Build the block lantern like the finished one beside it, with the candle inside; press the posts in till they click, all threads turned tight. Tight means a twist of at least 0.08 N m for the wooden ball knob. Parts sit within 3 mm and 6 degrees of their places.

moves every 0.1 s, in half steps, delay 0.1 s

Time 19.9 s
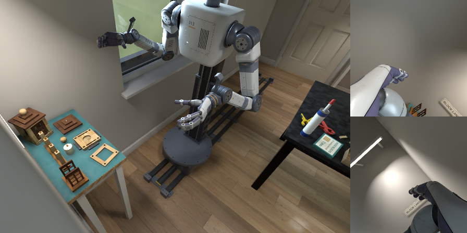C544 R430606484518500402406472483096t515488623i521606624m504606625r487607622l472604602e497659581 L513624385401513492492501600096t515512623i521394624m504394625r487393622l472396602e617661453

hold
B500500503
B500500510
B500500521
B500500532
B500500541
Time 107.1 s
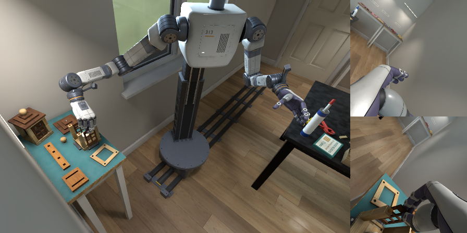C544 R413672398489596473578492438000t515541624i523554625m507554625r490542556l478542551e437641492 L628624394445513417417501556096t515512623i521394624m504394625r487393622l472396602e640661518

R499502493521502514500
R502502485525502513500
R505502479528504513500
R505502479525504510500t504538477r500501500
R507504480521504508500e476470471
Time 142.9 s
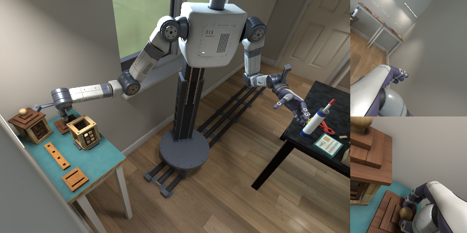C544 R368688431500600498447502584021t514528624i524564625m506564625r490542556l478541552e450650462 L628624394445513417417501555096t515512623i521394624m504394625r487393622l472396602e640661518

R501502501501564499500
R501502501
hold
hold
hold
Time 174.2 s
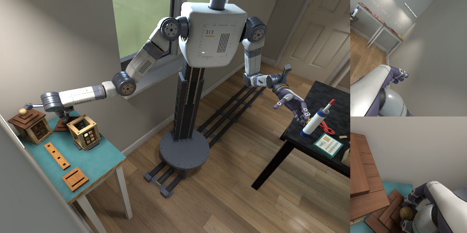C544 R368689431499600500473500596020t511528624i525563626m505563625r490543556l478542551e446642450 L628624394445513417417501556096t515512623i521394624m504394625r487393622l472396602e640661518

Rt502491500i500511500m500511500r500498504l500499504
Rt503493500i499509500m501508500r500499504l500499503
Rt504496501r500498507l501498505
Ri499501500m501500500l500500503
Rt502501500r500500503l500500503
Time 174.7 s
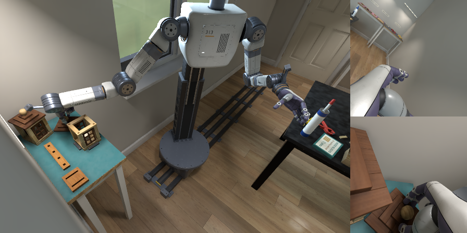C544 R368690431500600500473500596039t513520624i524574625m505574625r490541560l478540554e447642450 L628624394445513417417501556096t515512623i521394624m504394625r487393622l472396602e640661518

R500500500499498501500r500500502l500500503
R501498501497494511500r500500502l500500502
R504496502493488520500
R506496503493482525500r500500502l501500501
R506496503492482526500
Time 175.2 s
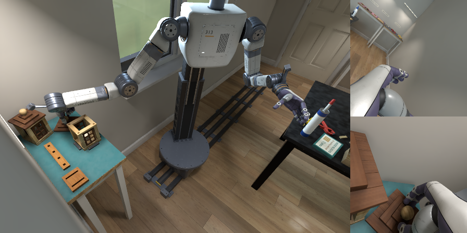C544 R368690431493600497469501595037t515521624i524574625m506573625r490541565l478540558e450646453 L628624394445513417417501556096t515512623i521394624m504394625r487393622l472396602e640661518

R504498502492482526500
R504496502492482526500l500499501
R506496503492482526500
R506496503493484525500
R504498502495490515500
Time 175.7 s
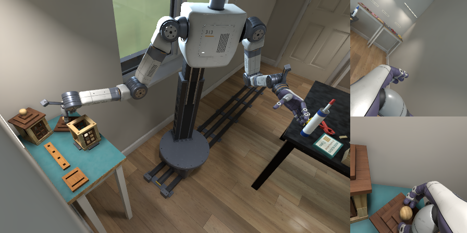C544 R369689431472595487454499589037t515521624i524574625m506573625r490540566l479539560e461657463 L628624394445513417417501556096t515512623i521394624m504394625r487393622l472396602e640661518

R501500499498496507500
R499502499
hold
hold
R499500501t500504500i500495500m500496500
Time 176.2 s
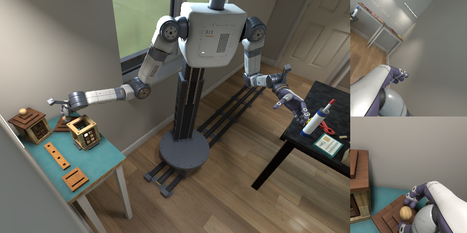C544 R369689431466593484451497587037t515521624i524574625m506573625r490541566l478539560e464659467 L628624394445513417417501556096t515512623i521394624m504394625r487393622l472396602e640661518

hold
Rt500504500i500494500m500496500
Rt500503500i500494500m500496500
Rt500503500i500494500m500496500
Rt500503500i500494500m500496500
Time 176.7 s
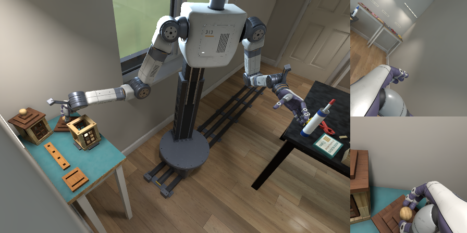C544 R369689431466593484451497587027t515525624i524567626m506568625r490541566l478539560e463659467 L628624394445513417417501556096t515512623i521394624m504394625r487393622l472396602e640661518

Rt500504500i500499499m500496500
Rt500499500i499500499m500496500
Rm500498500
R500496500t501508498i499493499m500498499r500500499l501500499
R500480500500496500500t502517496i499490498m500495498r500500497l501500497
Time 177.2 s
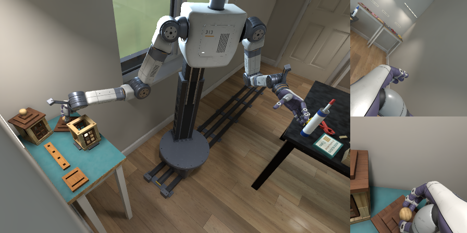C544 R369689431466593484451497587024t515525624i524565625m506564625r490541566l478539560e463659467 L628624394445513417417501556096t515512623i521394624m504394625r487393622l472396602e640661518

R499456501500494500500
R499424501500488500500m500494498r500500497l501500497e482494513
R501398501500484500500t502516496i498490497m500493497r500500497l501500497e475490514
R504386499500478500500t502518495i498489497m500492497r500500497e473488511
R509388495500476500500t502520494i498488496m500492496r500500497l500500498e473486506
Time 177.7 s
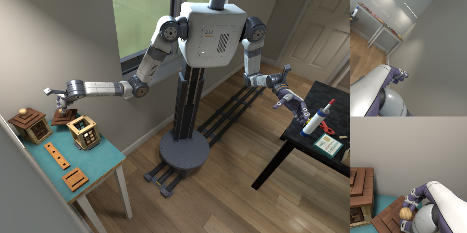C544 R369672431467593481443497582021t515527624i524563625m506563625r490540562l479539556e461658469 L628624394445513417417501556096t515512623i521394624m504394625r487393622l472396602e640661518

R521404484500474500500t503521493m500491496r500500497l500500498e480490505
R534422475500470500500l500500498e488494505
R548448464500466500500r500501497l500501498e502504509
R559466458500462500500
R569484451500460500500
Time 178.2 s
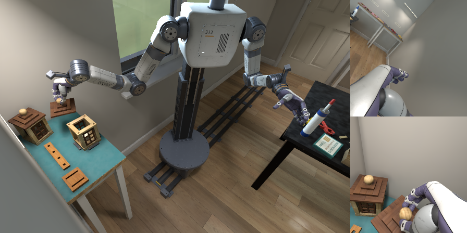C544 R377652425473593473424497565020t515528624i524563625m507563625r490541558l479540552e457656470 L628624394445513417417501555096t515512623i521394624m504394625r487393622l472396602e640661518

R575494446500460500500
R579498442500460500500i498488496r499501499l500501499
R576500444500462500500e521512511
R565504452499466499500e516508512
R550510463499472499500m499492497r500502499l500501500
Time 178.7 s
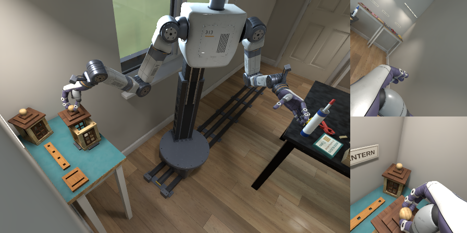C544 R396651412483593466407496536020t515528624i524563625m507563625r490542556l478541551e463660473 L628624394445513417417501555096t515512623i521394624m504394625r487393622l472396602e640661518

R531520477500482500500
R516528488
R506520495
R501508499499500499500
hold
